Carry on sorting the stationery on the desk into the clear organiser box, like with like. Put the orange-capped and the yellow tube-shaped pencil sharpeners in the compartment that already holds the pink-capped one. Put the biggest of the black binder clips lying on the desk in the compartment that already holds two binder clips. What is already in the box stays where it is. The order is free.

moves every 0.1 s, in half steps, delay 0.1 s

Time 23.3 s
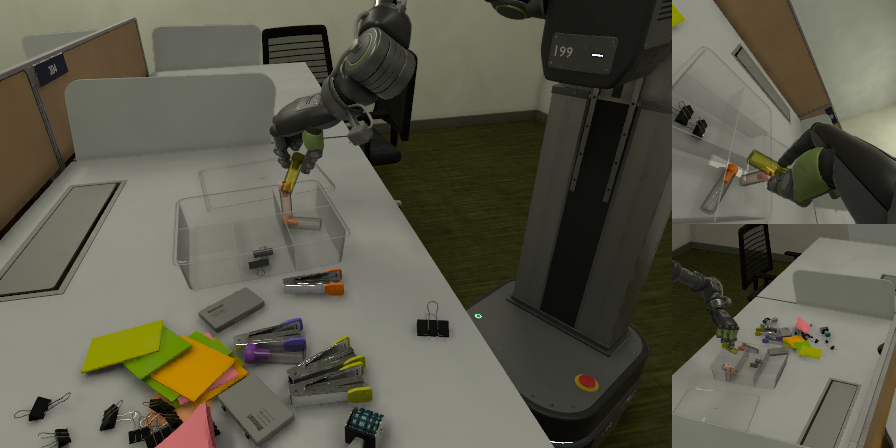C530 R481566415492593535405482524007t518534614i519565613m506550566r488547559l474545554e531487458

R502514500498500502500
R504530501497500504500
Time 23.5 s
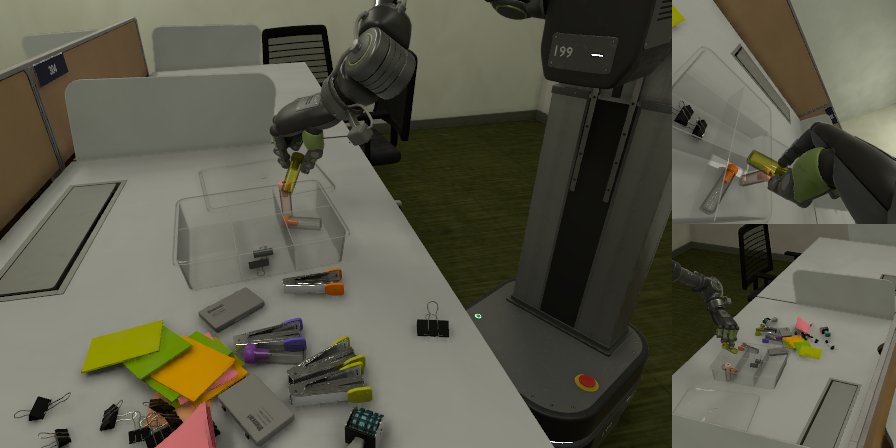C530 R481566415491593535405482524007t517535613i519565613m506550565r488547559l474545554e531487458

R504548501495500505500
R504556499495500505500
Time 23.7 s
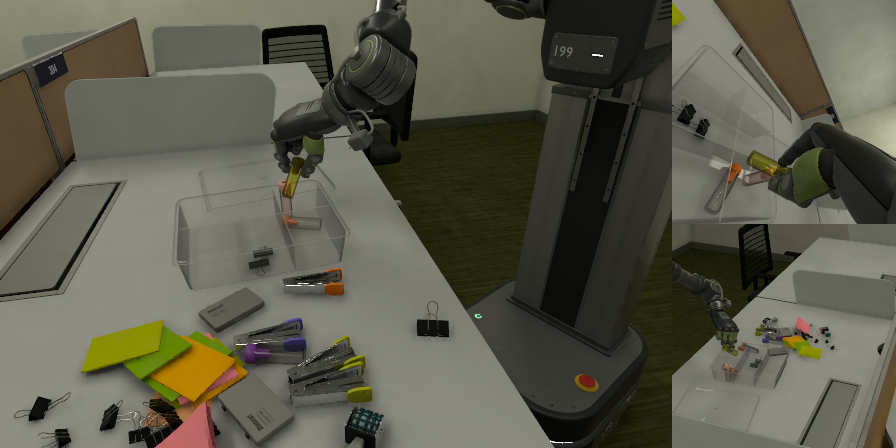C530 R481569415490593534405481524007t517535613i519565613m506550565r488547558l474545554e531488457

R504554499495500505500
R504542501e495528491
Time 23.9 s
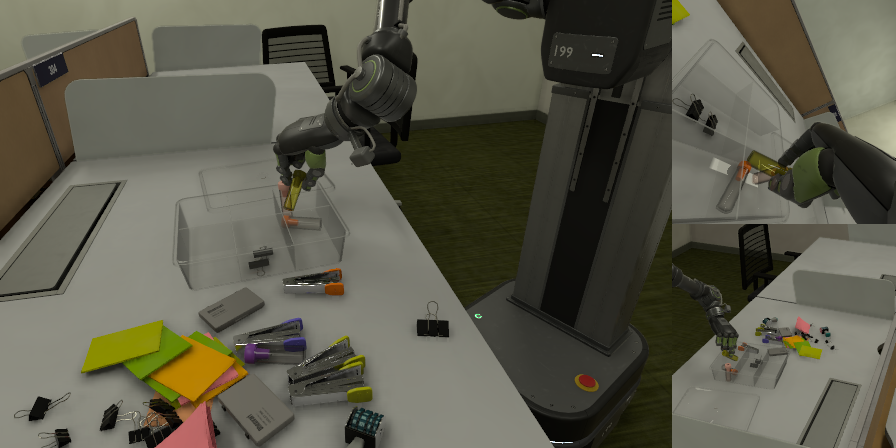C530 R481575415489594533405480525007t517535613i519565613m506550565r488547558l474545554e531491456

R502532500
R502522500
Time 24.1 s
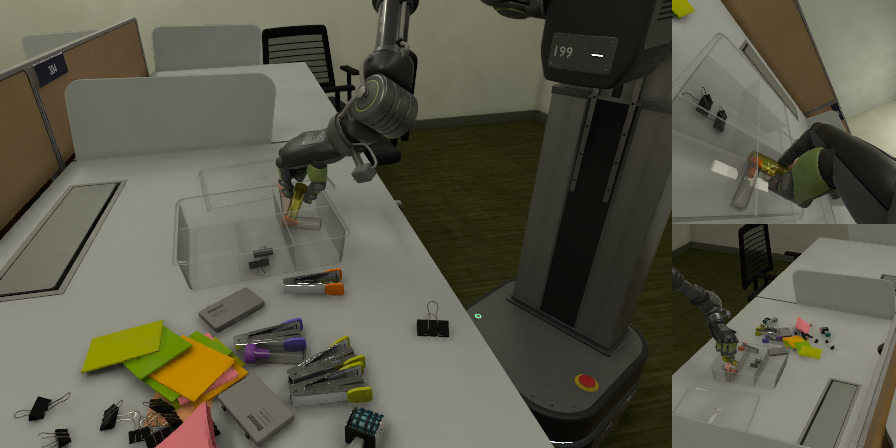C530 R481580415487594532405479525007t517535613i519565613m506550565r488547558l474545554e531494455

R502512500
R502506500t501504499i500495499
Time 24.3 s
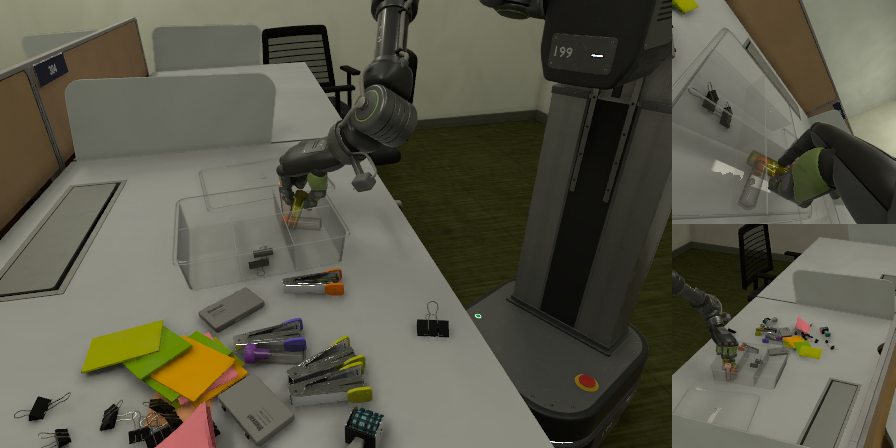C530 R481583415488594532405479525007t517535613i519565613m506550565r488547558l474545554e530496454

Rt500501500i500498500
Rt500499500i500501500
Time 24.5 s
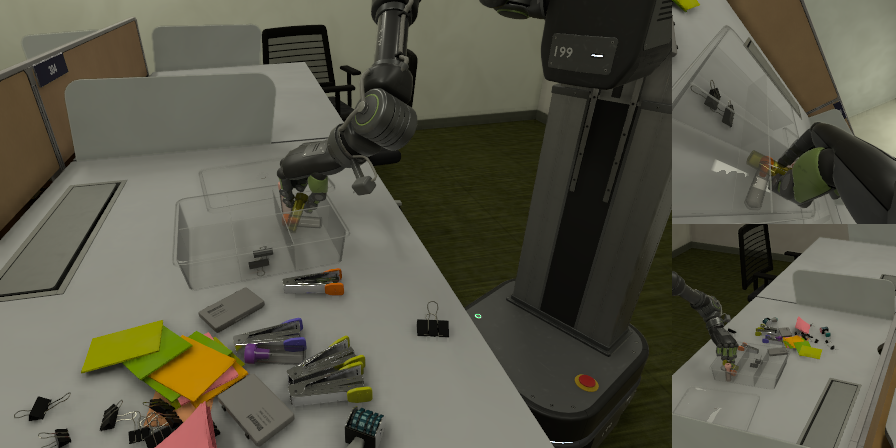C530 R481584415488594532406479525007t517535613i519565613m506550565r488547558l474545554e530496454

Rt500499500i500501500
Rt500498500i500502500
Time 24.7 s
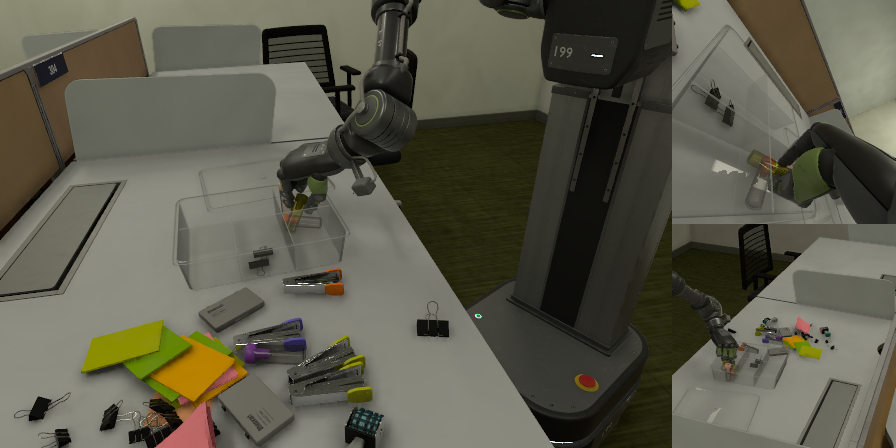C530 R481584415487594532406479525008t517534613i519566613m506550565r488547558l474545554e530496454

Rt500498500i500504501
Rt500497500i499506501
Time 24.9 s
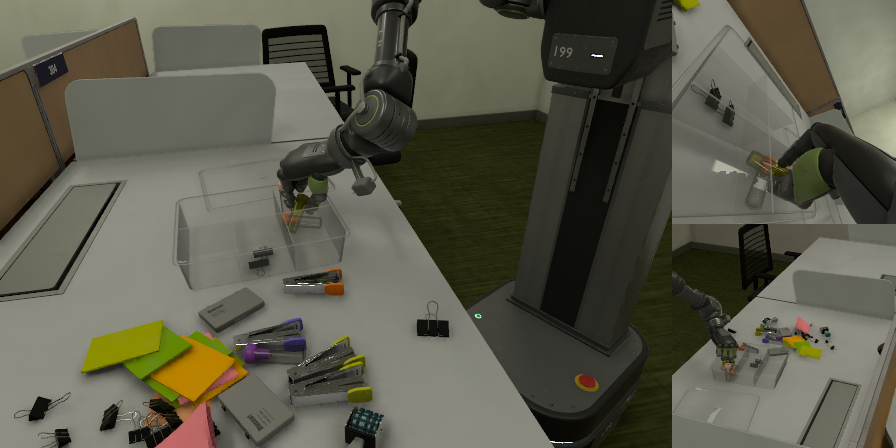C530 R481584415487594532405479525009t517532614i519565613m506550565r488547558l474545554e530496454

hold
Rt500497500m500500503r500500503l500500502
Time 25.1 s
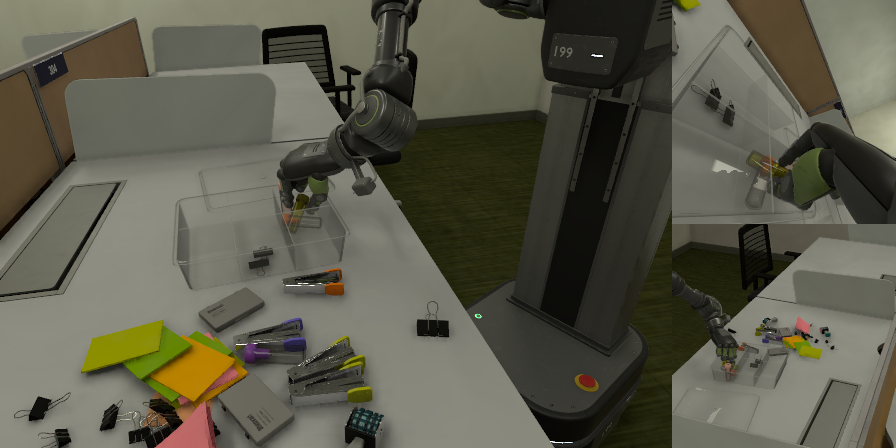C530 R481584415488594532405479525012t517531614i519568613m506550565r488547558l474545554e530496454

Ri500503500m500500504r500499504l500499503
Rm500500504r500499504l500499503
